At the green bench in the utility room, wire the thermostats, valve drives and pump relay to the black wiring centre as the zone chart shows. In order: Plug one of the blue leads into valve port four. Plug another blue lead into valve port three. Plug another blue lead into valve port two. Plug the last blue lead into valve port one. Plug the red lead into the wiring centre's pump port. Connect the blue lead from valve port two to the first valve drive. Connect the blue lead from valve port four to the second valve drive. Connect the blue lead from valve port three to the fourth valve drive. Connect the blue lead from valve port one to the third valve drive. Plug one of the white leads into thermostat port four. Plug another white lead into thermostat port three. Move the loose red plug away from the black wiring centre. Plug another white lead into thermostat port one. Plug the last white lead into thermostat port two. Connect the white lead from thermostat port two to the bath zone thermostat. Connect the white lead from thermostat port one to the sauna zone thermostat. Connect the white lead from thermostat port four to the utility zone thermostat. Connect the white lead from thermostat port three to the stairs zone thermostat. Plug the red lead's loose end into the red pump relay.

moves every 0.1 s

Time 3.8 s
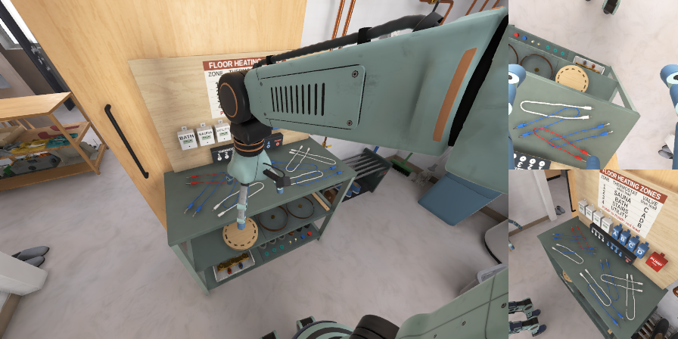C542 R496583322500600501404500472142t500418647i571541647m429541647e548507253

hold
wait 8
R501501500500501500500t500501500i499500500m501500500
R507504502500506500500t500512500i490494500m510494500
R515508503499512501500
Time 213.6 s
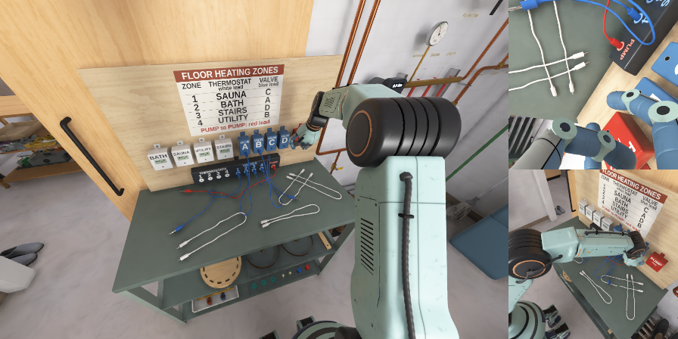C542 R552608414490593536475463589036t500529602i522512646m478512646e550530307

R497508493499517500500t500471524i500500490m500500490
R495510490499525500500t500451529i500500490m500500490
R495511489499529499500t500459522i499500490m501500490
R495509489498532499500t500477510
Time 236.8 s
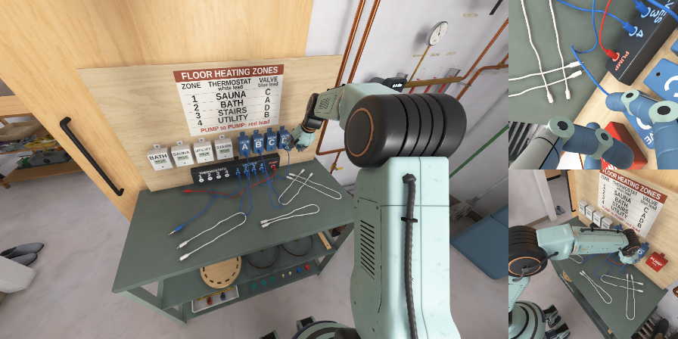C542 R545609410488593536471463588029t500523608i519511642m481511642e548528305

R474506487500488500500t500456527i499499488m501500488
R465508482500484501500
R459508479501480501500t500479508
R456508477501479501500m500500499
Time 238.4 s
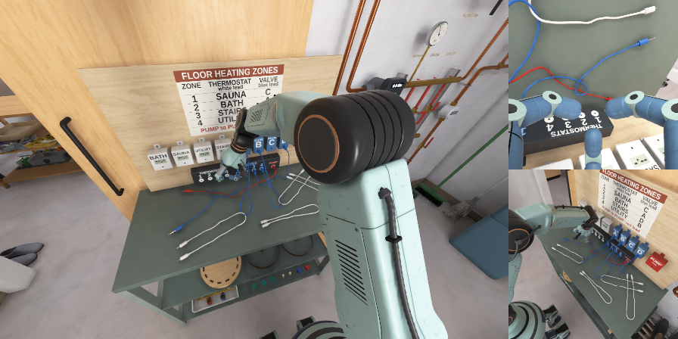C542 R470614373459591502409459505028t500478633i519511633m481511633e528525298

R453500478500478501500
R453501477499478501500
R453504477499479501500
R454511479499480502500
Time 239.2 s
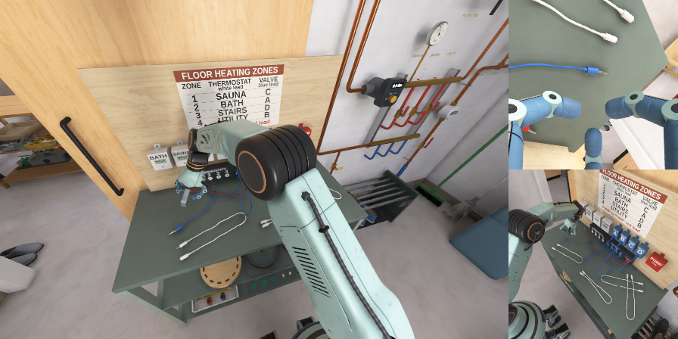C542 R434628355463590478422457454028t500478633i519511633m481511633e507541305

R479548490499491501500
R480547490500491501500
R481546490500491501500
R482542491500492501500
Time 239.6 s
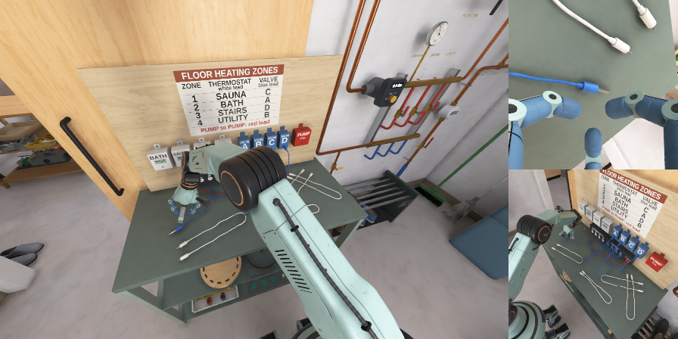C542 R424651350467590471430456443028t500478633i519511633m481511633e498555310

R486533493500494501500
R490522495501496501500
R495511497
R499503499500500500500
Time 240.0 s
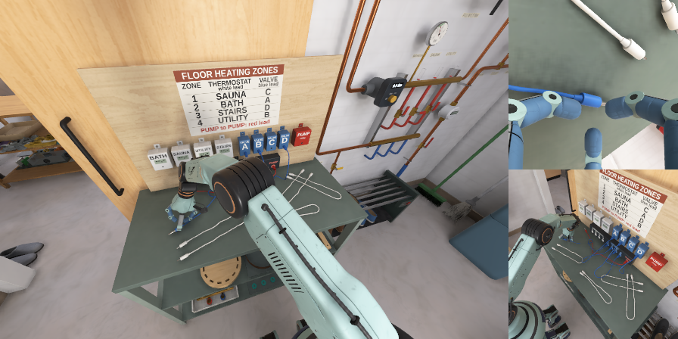C542 R420659348468590470434456440028t500478633i519511633m481511633e493563311

hold
R500500501
hold
Rt500507502
Rt500509506
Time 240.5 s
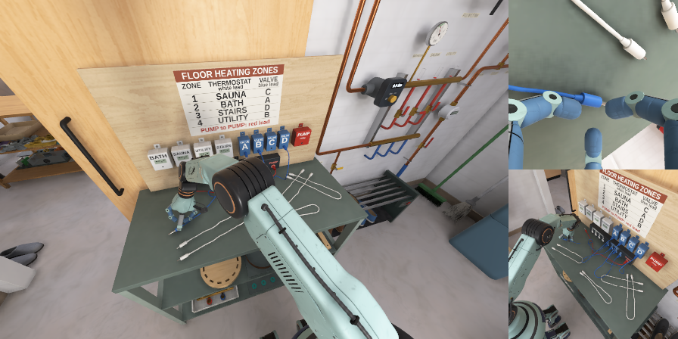C542 R420659349468590470434456440027t500479633i519511633m481511633e493563311

Rt500515498
Rt500519490
Rt500520489
Rt500518487
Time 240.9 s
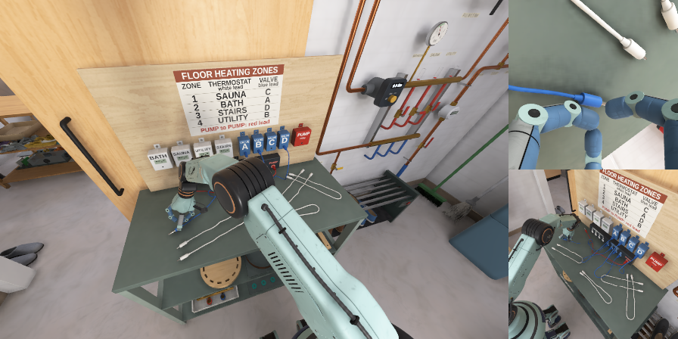C542 R420659349468590470434456440014t500501628i519511633m481511633e493563311

Rt500516486
Rt500515485
Rt500514484
Rt500512485
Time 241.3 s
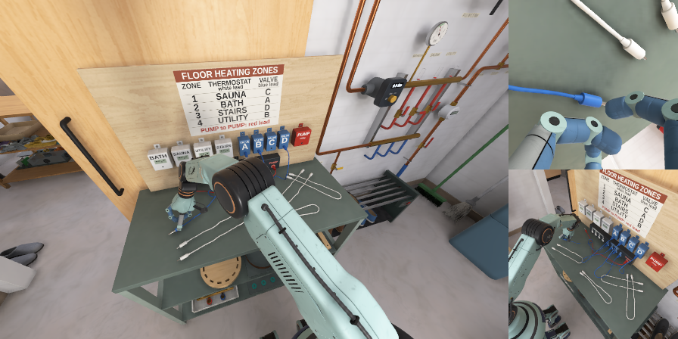C542 R420659349468590470434456440027t500520611i519511633m481511633e493563311

hold
hold
R499507500501501500500
R497515501501502500500t500501501
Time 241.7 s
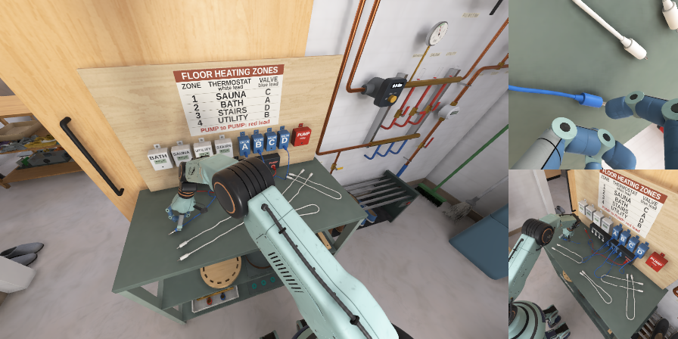C542 R420660349467590470433456440032t500528600i519511633m481511633e493563311

R497517501
R498516501500501500500t500500502
R499514500t500500501
R500511500
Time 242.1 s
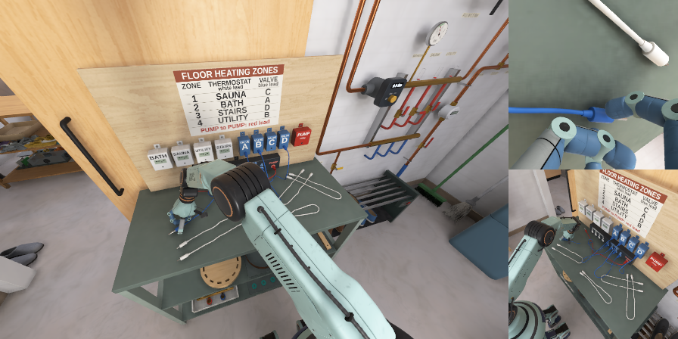C542 R419667349467590471432456441032t500528602i519511633m481511633e491568312

R500506500
hold
hold
Ri493497502m507496502
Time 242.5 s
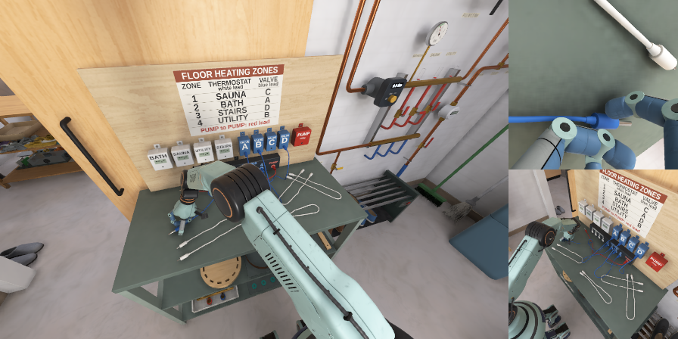C542 R419668349467590471432456441032t500528603i519511633m481511633e491568313

hold
Ri491495499m508495499
Ri490494496m510494496
Ri490494495m509494495
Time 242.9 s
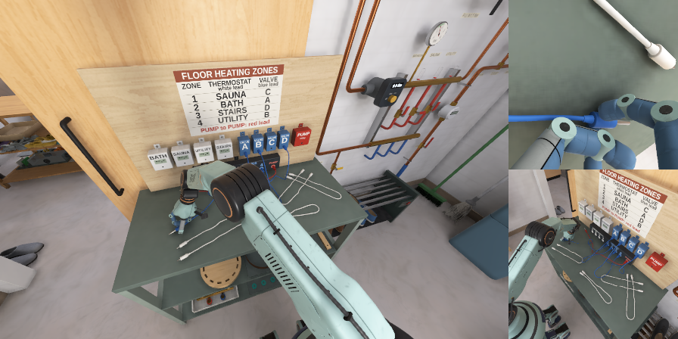C542 R419668349467590471432456441022t500528603i513506634m487506634e491568313

hold
Rt500500499i492498496m509497496
Rt500500497m509498496
hold
hold
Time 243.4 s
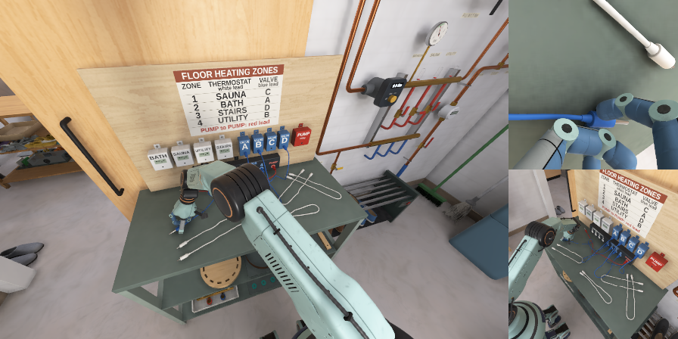C542 R419668349467590471432456441021t500528601i513505634m487505634e491568313

R501496500
R500491500
R500486500
R500484500
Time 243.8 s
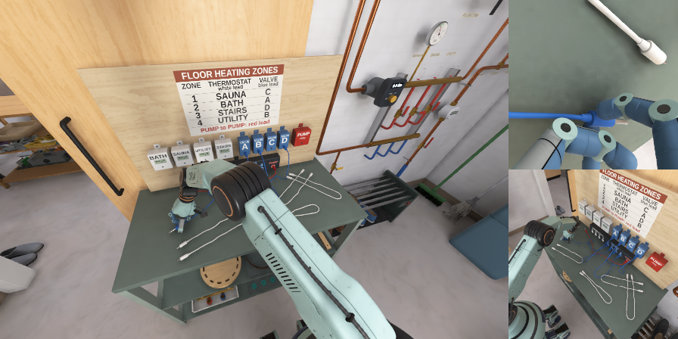C542 R419664349467590471432456441021t500528599i513505634m487504634e492566312

R500485500
R500488500
R500493500
hold
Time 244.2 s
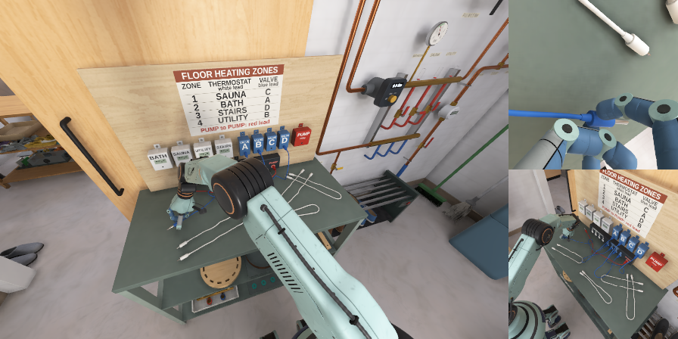C542 R419659349467590471432456441021t500528600i513505634m487504634e493563311

hold
R508496500500503500500
R518491501500507500500
R529485503501511500500
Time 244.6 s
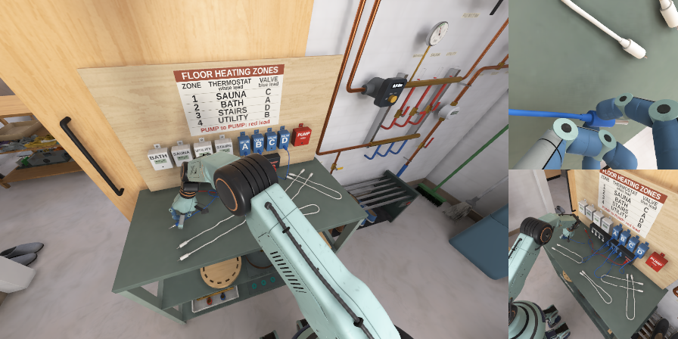C542 R423657349466590473429456445021t500528599i513505634m487504634e495558311

R536481504501514499500
R540479504500516499500
R540480503500515499500
R541479504500516499500
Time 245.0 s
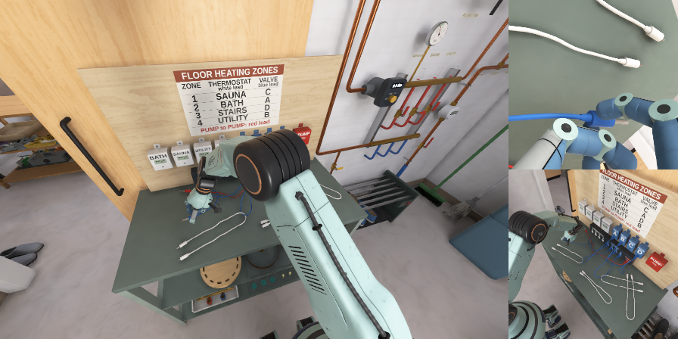C542 R439649351461590482419457461021t500528600i513505634m487504634e507542307

R541479504500516499500
R541479503500515499500
R541480503500515499500
R540481504499515499500
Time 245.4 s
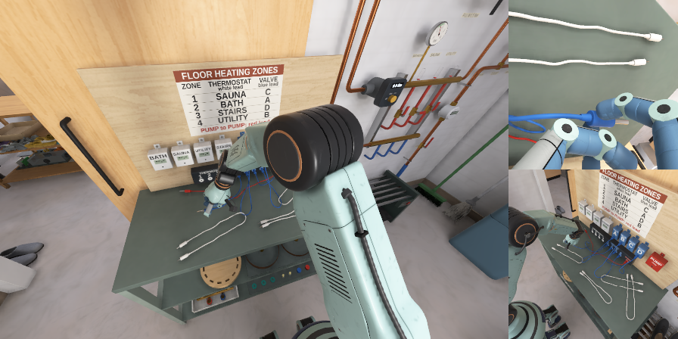C542 R457640353458590492412457482021t500528599i513505634m487504634e519530300

R540481505500516499500
R541483506500516498500
R542485507500516498500
R542488508499515499500
